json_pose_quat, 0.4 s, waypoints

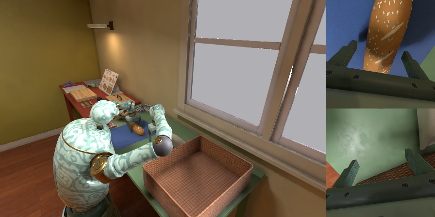R 502 -74 153, 5 7 -100, 100 -1 5, 99. L 461 314 44, 15 4 -99, 96 21 16, 97. Base. Camera 124 -943 819, 39 82 -43, 90 -43 0
{"right": {"position": [0.502, -0.074, 0.153], "rotation": [0.008, -0.709, -0.704, -0.044], "gripper": 0.099}, "left": {"position": [0.461, 0.314, 0.044], "rotation": [0.048, 0.625, 0.776, 0.064], "gripper": 0.097}, "base": [0.000, 0.000, 0.000]}

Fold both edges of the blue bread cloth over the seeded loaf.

{"right": {"position": [0.502, -0.075, 0.154]}, "left": {"position": [0.457, 0.314, 0.062], "rotation": [0.048, 0.625, 0.776, 0.065]}, "base": [0.000, 0.000, -0.001]}
